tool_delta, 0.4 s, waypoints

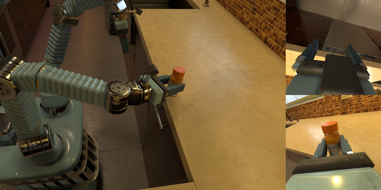R 142 452 554, 83 15 53, 54 0 -84, 42. L -50 499 864, 17 98 -3, -20 6 98, 94. Camera 1441, 5 68 73, 100 -7 0

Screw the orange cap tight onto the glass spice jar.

R479542514494500501490 L500500500500500500500
